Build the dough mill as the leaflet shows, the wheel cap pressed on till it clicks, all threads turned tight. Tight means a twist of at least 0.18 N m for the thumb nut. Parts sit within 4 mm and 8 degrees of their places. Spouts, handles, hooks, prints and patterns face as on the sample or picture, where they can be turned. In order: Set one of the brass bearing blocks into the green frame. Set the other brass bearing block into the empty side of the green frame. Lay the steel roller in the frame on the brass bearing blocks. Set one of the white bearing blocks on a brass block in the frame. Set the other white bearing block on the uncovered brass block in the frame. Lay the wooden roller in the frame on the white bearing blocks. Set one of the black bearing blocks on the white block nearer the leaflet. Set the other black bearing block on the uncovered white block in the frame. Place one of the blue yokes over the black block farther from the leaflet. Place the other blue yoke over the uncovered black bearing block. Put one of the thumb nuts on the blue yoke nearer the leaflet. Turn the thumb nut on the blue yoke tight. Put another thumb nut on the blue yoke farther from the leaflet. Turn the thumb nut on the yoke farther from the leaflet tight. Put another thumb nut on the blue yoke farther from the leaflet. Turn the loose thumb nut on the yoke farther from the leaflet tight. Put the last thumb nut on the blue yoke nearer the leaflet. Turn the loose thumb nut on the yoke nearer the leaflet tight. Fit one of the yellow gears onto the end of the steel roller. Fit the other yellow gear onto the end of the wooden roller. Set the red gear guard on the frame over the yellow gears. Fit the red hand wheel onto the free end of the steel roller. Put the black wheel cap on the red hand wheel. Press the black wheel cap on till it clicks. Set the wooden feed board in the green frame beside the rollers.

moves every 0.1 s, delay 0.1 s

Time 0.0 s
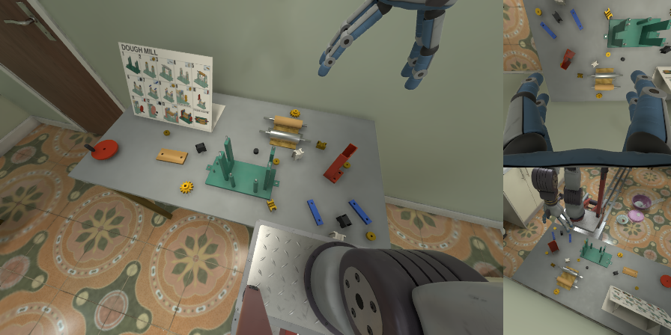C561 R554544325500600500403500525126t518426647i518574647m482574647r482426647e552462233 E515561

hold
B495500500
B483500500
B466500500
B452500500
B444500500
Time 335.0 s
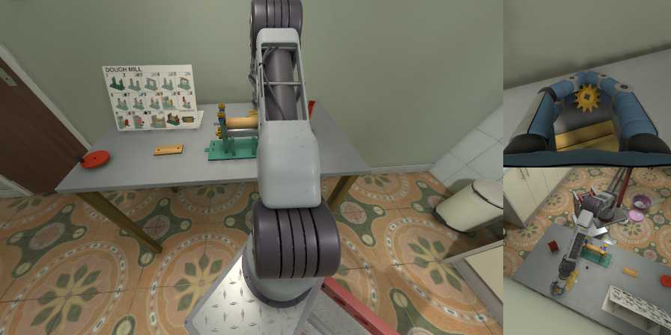C547 R517613489511574566599500484000t518492646i518505647m482527647r482473647e514516368 E449547

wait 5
Ri500496498
Rt500502499
hold
R500496500
R500488500
R493477498
R479470493
R465469487
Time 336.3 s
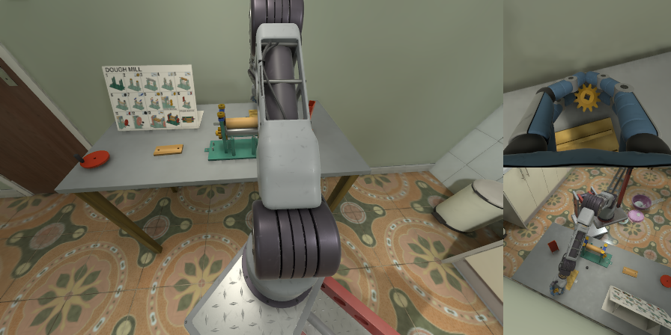C547 R515606488511574566599500484000t518492646i518505646m482527647r482472647e514514366 E449547

R456473483
R454480478
R454486472
R457490466498499498500
R460493461495496492500
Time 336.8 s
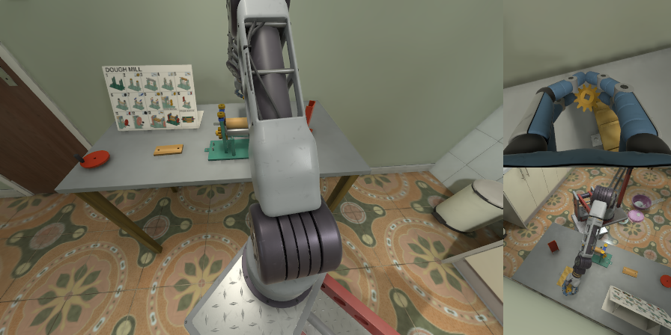C547 R494595477511574566599499484000t518492646i518505646m482527647r482472647e504503357 E449547

R463495458491491485500
R465497457486485478500
R467499457481481474500i500497498
R470499457477479472500
R472499457475478472500
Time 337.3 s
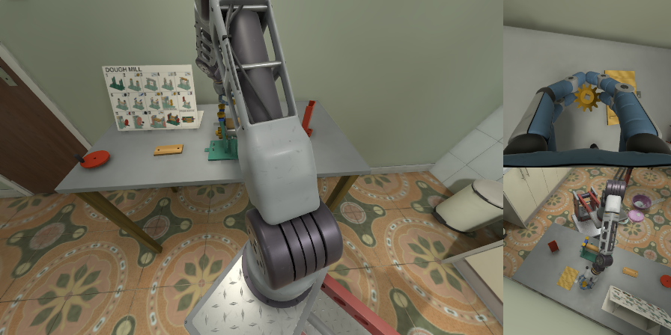C547 R476594455524582553594466510000t518492646i518505646m482527647r482472647e492496347 E449547

R475499459473478473500
R477499460472477475500
R479499461470477477500
R480498460469477479500
R481499460468477480500
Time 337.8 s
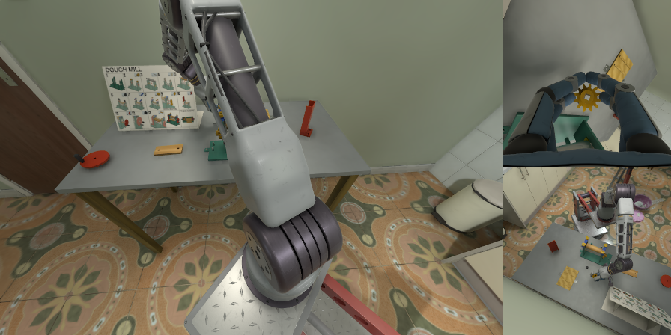C547 R465593434545585526558449563000t518492646i518505646m482527647r482472647e480498344 E449547

R482498459467478482500
R483499458465478483500
R483499457464479485500
R483498454463480487500
R485498451463481489500
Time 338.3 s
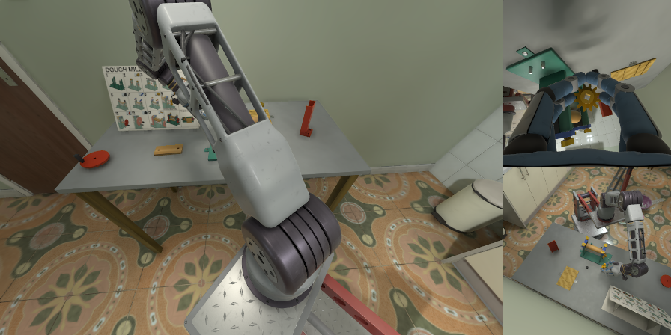C547 R456591411565576500515487598000t518492646i518505646m482527647r482472647e469505343 E449547

R486497449464483491500i500496498
R492498452469487493500
R503498461478492495500
R513499474488496497500
R515499488495499499500
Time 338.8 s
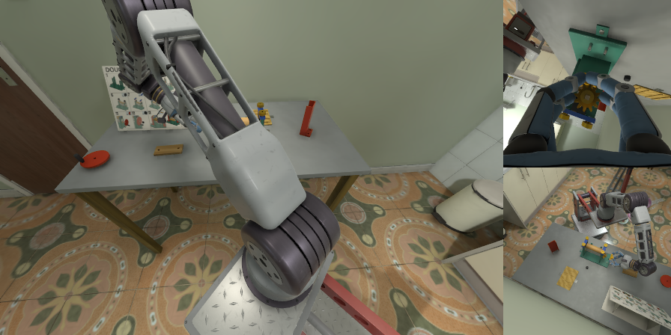C547 R454589388576562481493536593000t518492646i518505646m482527647r482472647e462506339 E449547

R512500497
R506500501
hold
hold
hold
hold
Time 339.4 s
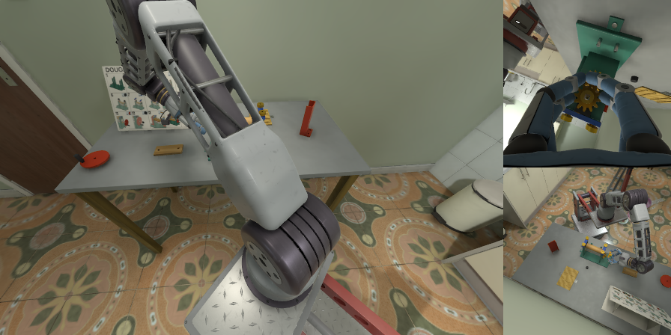C547 R458589387576561480493538592000t518492646i518505646m482527647r482472647e464504338 E449547

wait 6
R501500500
R502500500
R503500500
R504500501
R505500501
R506500500
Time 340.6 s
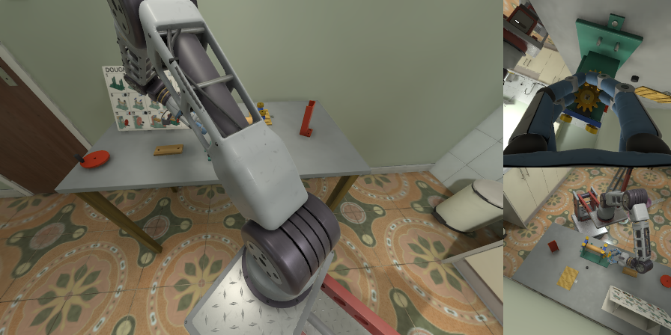C547 R459589387576561480493538592000t518492646i518505646m482527647r482472647e465503338 E449547

R505499500
R504499500
hold
hold
hold
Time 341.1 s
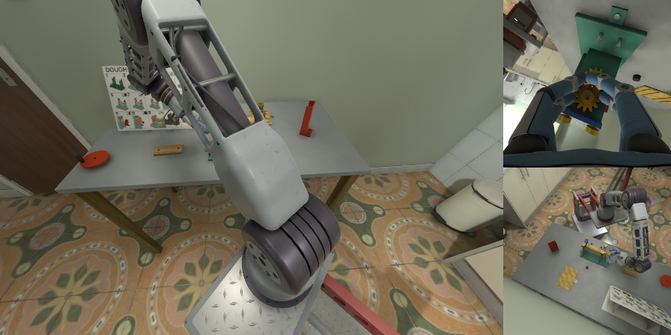C547 R461589387576561480493538592000t518492646i518505646m482527647r482472647e466502338 E449547

hold
hold
hold
hold
R502500500507500501500
R504500501512500502500
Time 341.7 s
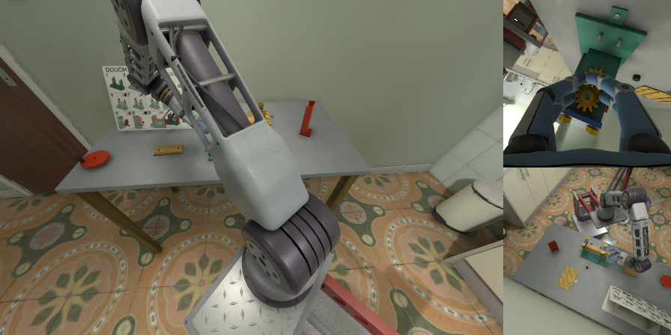C547 R461589387576561480493538592000t518492646i518505646m482527647r482472647e466502338 E449547

R505500500510500501500
R505501501
R504500501
R504500501
R502500500
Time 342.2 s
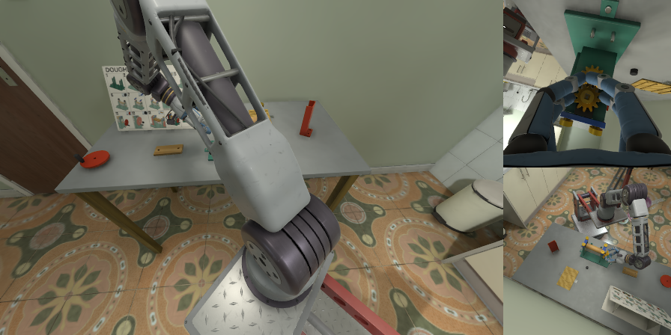C547 R463589387576564487493527596000t518492646i518505646m482527647r482472647e468499336 E449547

hold
hold
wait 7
R502500500
R504500500
R506500500
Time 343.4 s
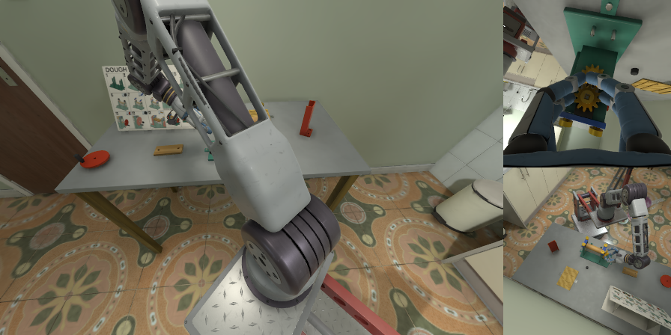C547 R464589387576564487493527596000t518492646i518505646m482527647r482472647e468498336 E449547

R505500501
hold
hold
hold
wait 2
Rt500496500i500504500m500505500r500495500
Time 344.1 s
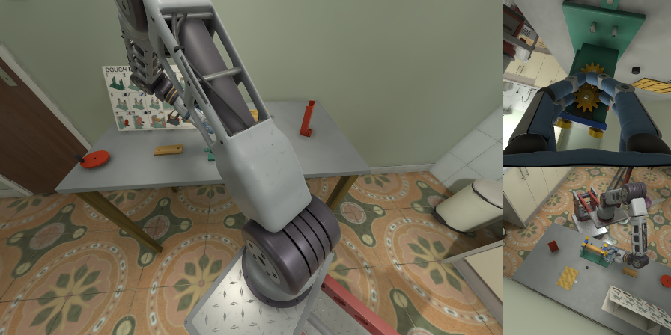C547 R466589388576564487493527596000t518492646i518505646m482527647r482472647e469498336 E449547

Rt500481501i500509500m500514500r500486500
Rt500480501i500510500m500515500r500485500
Rt500479500i500511500m500512499
Rt500486500i500512501m500502500r500499500
Ri500513501m500497500r500503500
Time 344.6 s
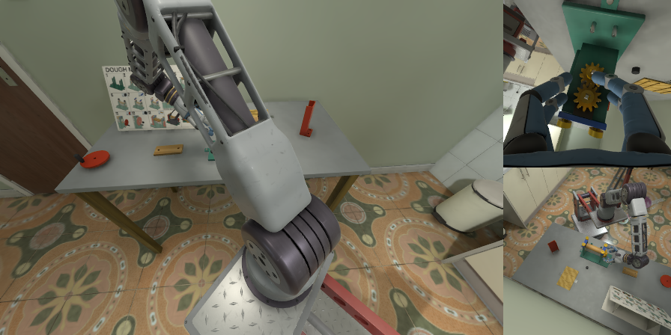C547 R466589388576564487493527596032t518468647i518517646m482542646r482458647e469498336 E449547

Ri500514501r500504500
Ri500514500m500497500
Ri500511500
hold
hold
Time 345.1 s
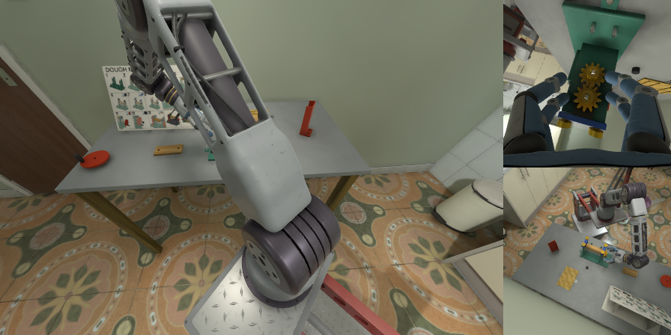C547 R466589388576564487493527596057t518463647i518536647m482538647r482462647e469498336 E449547

R488500499t500499500i500503500m500501500r500499500
R475498498t500495500i500505500m500504500r500496500
R465488497t500492500i500508500m500507500r500493500
R467474497
R477458497m500504500
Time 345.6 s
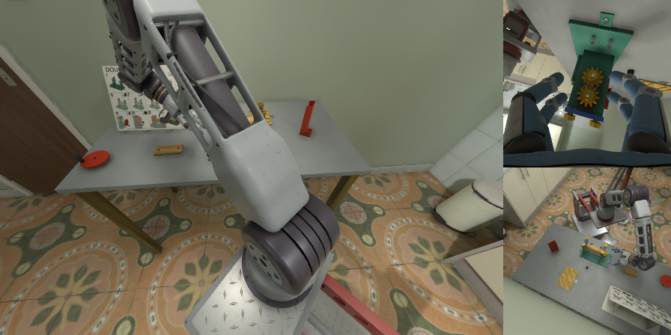C547 R455586387576564487493527596070t518456647i518543647m482543647r482457647e465500335 E449547

R493448500
R513447504
R529455508
R543466511
R550477513499499501500
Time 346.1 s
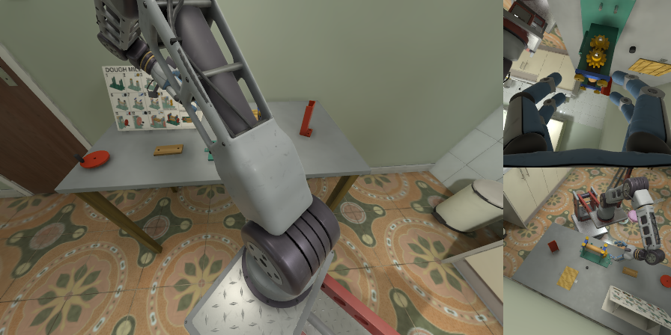C547 R459563388575565487493527596074t518455647i518545647m482545647r482455647e470493330 E449547

R555486514492492504500
R557490515484485509500
R558493515479478512500
R559496515477475515500
R558498514475471516500
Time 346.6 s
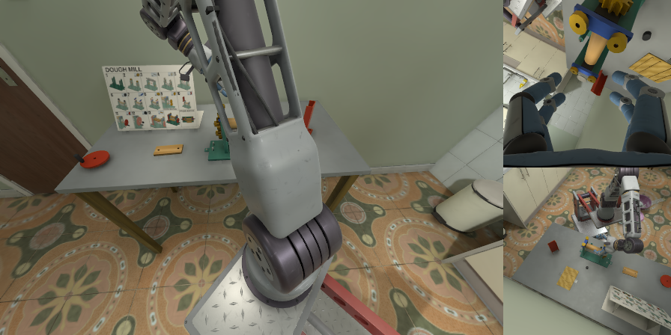C547 R487557396569572488467545583074t518455647i518545647m482545647r482455647e487483327 E449547

R558499515474467517500
R557500515475464518500
R558500515476462518500
R557501514478461518500
R556502514480460517500
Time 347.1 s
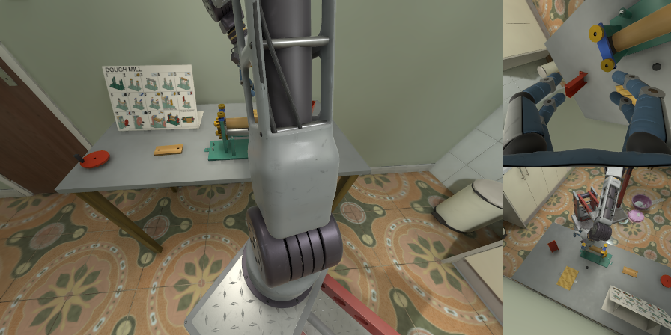C547 R516557403550586489418551524074t518455647i518545647m482545647r482455647e505477323 E449547

R555503514482459517500
R555503514484459517500
R556505514487459516500
R556508515489459515500
R556511514491461514500
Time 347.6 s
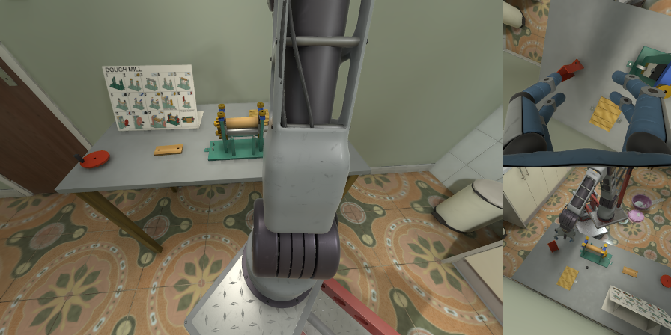C547 R544559410529595492415521451074t518455647i518545647m482545647r482455647e519477324 E449547

R556514514493463513500
R554518513495468511500
R549522513496474509500
R532524508498485505500
R514523503500494502500
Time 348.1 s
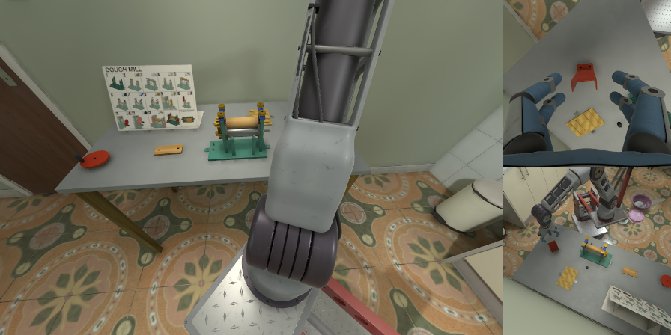C547 R570568417512599493452500412074t518455647i518545647m482545647r482455647e534483333 E449547

R502514500
hold
hold
R499500500
hold
hold
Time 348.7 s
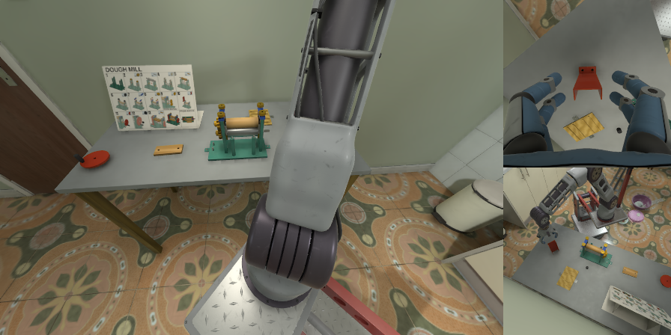C547 R571573418512599494454500411074t518455647i518545647m482545647r482455647e536485335 E449547

hold
R499507501500499500500
R498514501500498500500
R498523501
R499527500
R500531500
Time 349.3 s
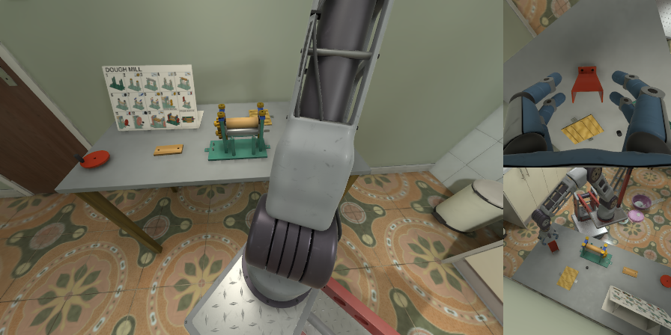C547 R571578418512599494456500410074t518455647i518545647m482545647r482455647e536486337 E449547

R500529500
R500523500
R500515500
R500507500
hold
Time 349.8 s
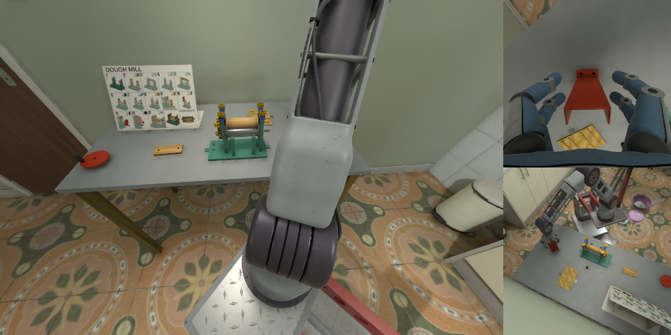C547 R571591418512599494456500410074t518455647i518545647m482545647r482455647e538489340 E449547

hold
hold
Rm500484500r500516500
Rm500489503r500511503
Rm500490502r500510502
Rm500490502r500510502
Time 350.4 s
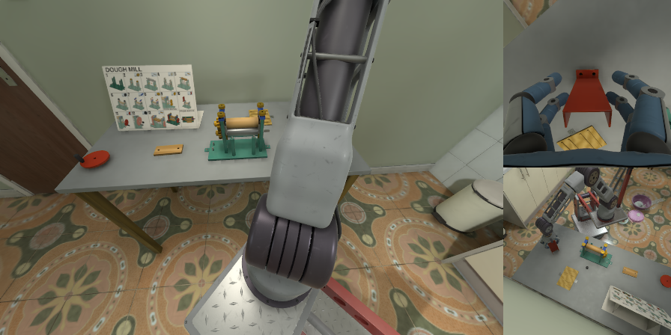C547 R571591418512599494456500410074t518455647i518545647m482537648r482463648e538489341 E449547

Rm500488501r500512501
Rr500513501
Rm500488500r500512500
Rr500512499
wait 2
R499493500
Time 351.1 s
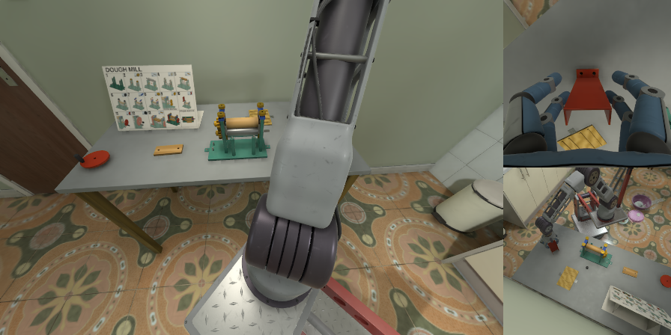C547 R571591418512599494456500410074t518455647i518545647m482536651r482465651e538489340 E449547

R496483503
R485476515
R472475528
R462480536
R459485538
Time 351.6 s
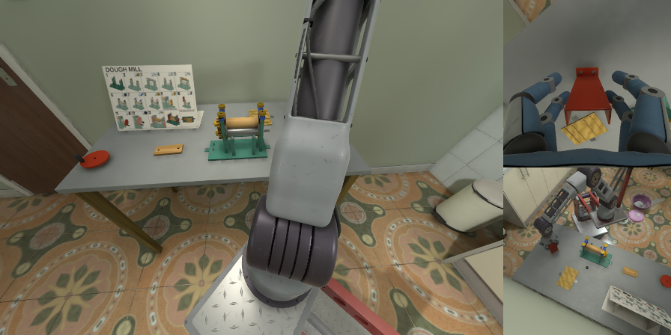C547 R563582425512599494456500410074t518455647i518545647m482536651r482465651e535489342 E449547

R457490540
R457491539
R455492537
R453493533500501500500
R449494528501504500500
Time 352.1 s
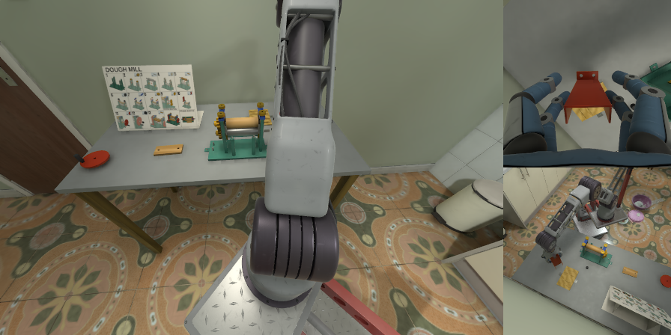C547 R541576445513599494456500410074t518455647i518545647m482536651r482465651e526500354 E449547

R447494522502509501500
R444494515503517501500
R443496508503524502500
R442498500503530502500
R443499494504533502500
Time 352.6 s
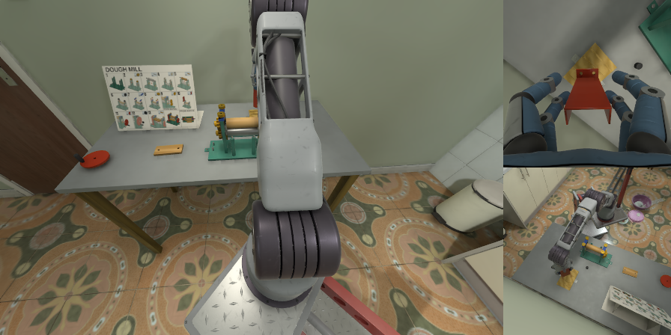C547 R513574453510599494433502426074t518455647i518545647m482536651r482465651e514509363 E449547

R443499488504535502500
R445498482503537502500
R448498477502539503500
R450499472502540503500
R453498467502541503500
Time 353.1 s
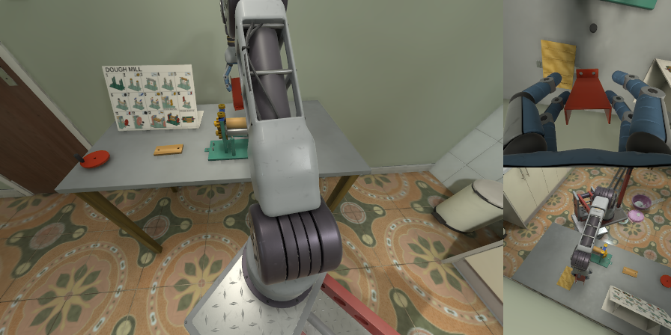C547 R485574445503600495402502481074t518455647i518545647m482536651r482465651e503504357 E449547

R454499464501542503500
R457498461500542503500
R460498458500542503500
R464497454499541503500
R466498453499540503500
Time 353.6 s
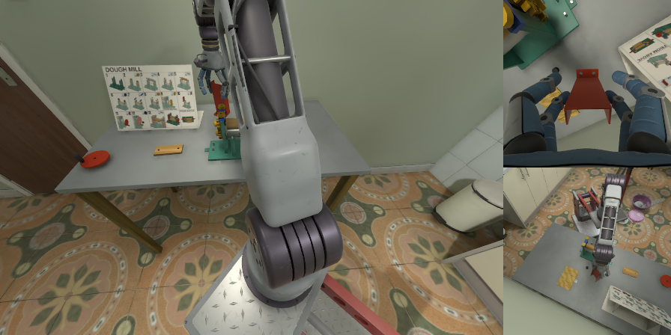C547 R463574425496600497414498551074t518455647i518545647m482536651r482465651e496491343 E449547

R468499452498538503500
R469499450498537504500
R472499449497535503500
R476501449497532503500
R490508453497529503500
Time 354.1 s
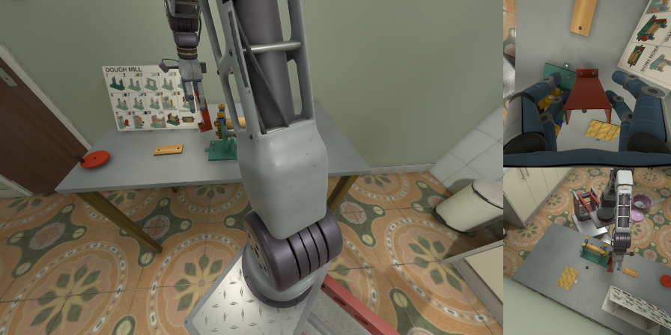C547 R447573400490599498463498593074t518455647i518545647m482536651r482465651e494480324 E449547

R506515460497525503500
R522518477497516502500
R531517493
R530512502
R523506502500500499500
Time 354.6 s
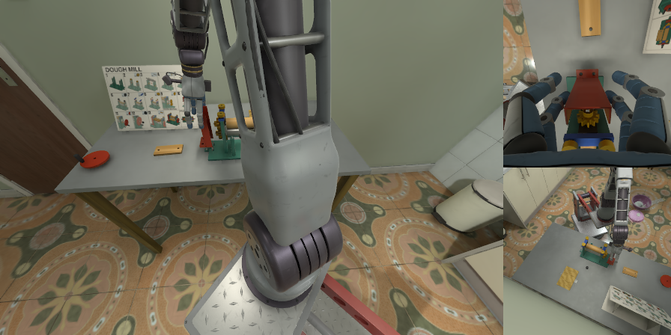C547 R454581387486599498491500600074t518455647i518545647m482536651r482465651e499474314 E449547

R518502501
R515501501
R509501501500500500500
hold
R501499500
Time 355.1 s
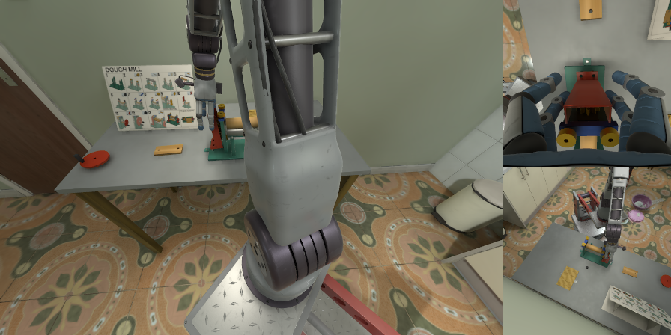C547 R461583388486599499492500600074t518455647i518545647m482536651r482465651e502474314 E449547

hold
hold
hold
R498499500
R496499500
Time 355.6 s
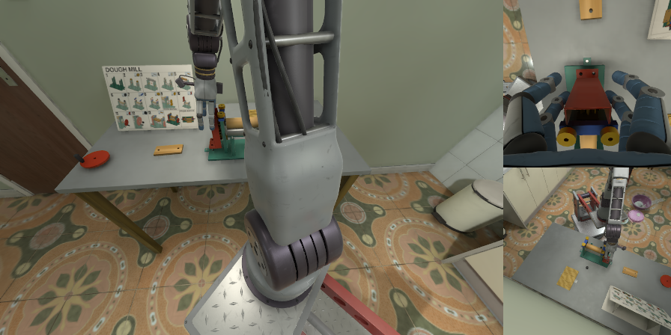C547 R461582388486599499491500600074t518455647i518545647m482536651r482465651e502474313 E449547

R496499500500501500500
hold
R500499500
hold
hold
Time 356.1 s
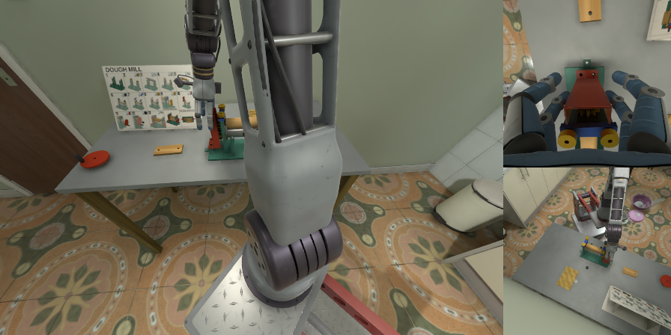C547 R460582388486599499492500600074t518455647i518545647m482536651r482465651e502474314 E449547

hold
R501500500
R501502500
R501503500
R500503500
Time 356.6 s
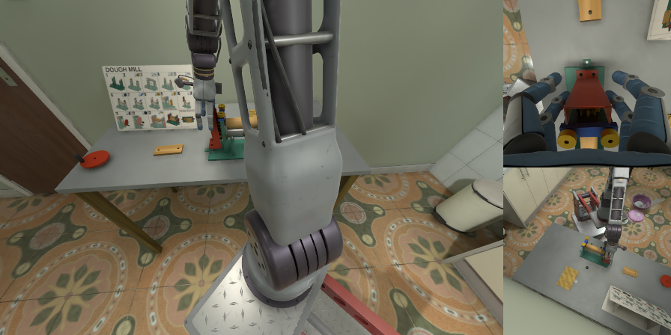C547 R460583388486599499492500600074t518455647i518545647m482536651r482465651e502474314 E449547

R500503500
hold
R500503500
hold
hold
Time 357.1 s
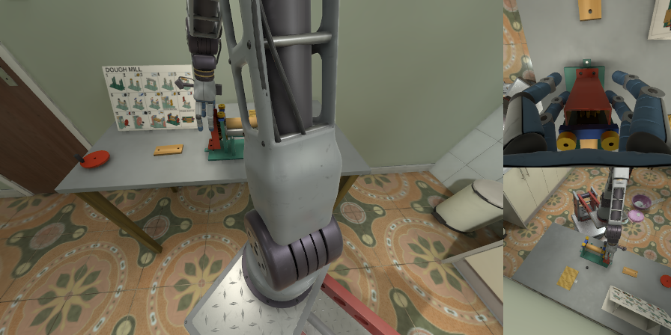C547 R460584388486599499492500600074t518455647i518545647m482536651r482465651e502474314 E449547

hold
R500498500
R500494500
R500494500
hold
hold
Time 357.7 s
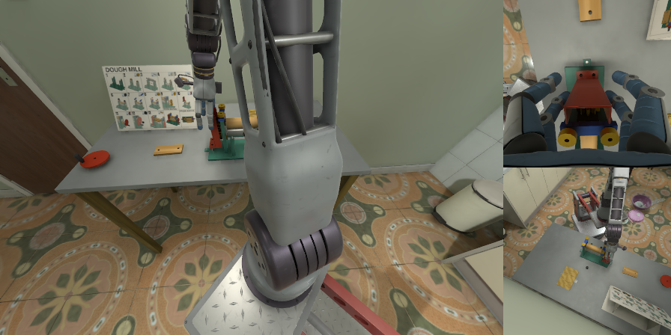C547 R461582388486599499492500600074t518455647i518545647m482536651r482465651e502474313 E449547

hold
hold
R499500500
R498501500
R498502500
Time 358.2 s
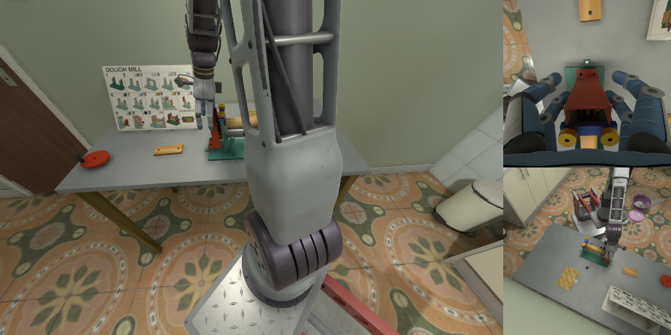C547 R460582388486599499492500600074t518455647i518545647m482536651r482465651e502474313 E449547

R499503500
R500503500
R500503500
R501503500
hold
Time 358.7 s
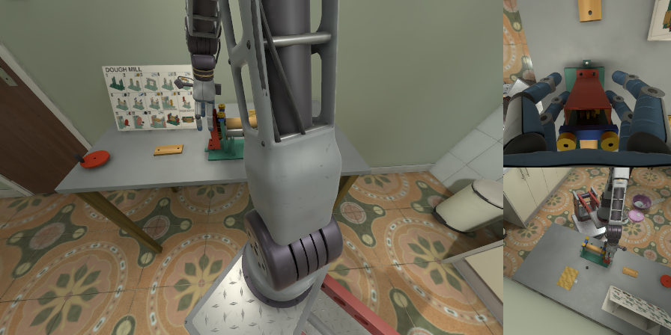C547 R460583388486599499492500600074t518455647i518545647m482536651r482465651e502474314 E449547

hold
hold
R499498500
R499494500
R500494500
hold
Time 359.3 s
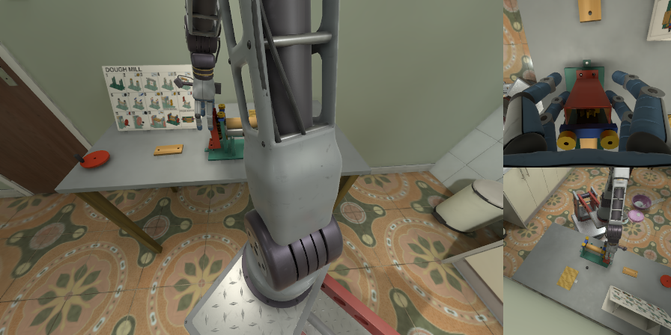C547 R460582388486599499492500600074t518455647i518545647m482536651r482465651e502474314 E449547

hold
R500499500
hold
hold
R502500500
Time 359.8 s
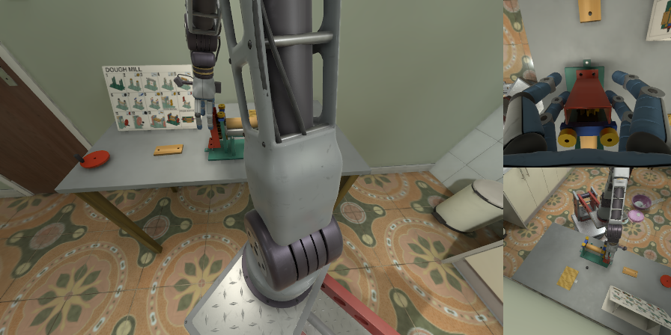C547 R460582388486599499492500600074t518455647i518545647m482536651r482465651e502474313 E449547

R504500500500499500500
hold
hold
R500500500
hold
